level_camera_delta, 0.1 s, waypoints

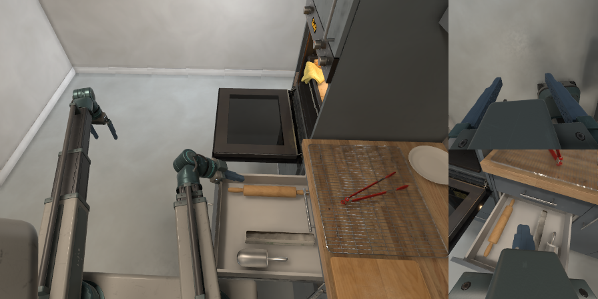R 48 846 556, 75 64 16, 21 0 -98, 0. L -561 932 848, 0 100 1, 100 0 -6, 80. Camera 1854, -1 77 63, 100 1 0

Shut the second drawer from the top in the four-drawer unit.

R448501504500495502500 L500500500499499501500
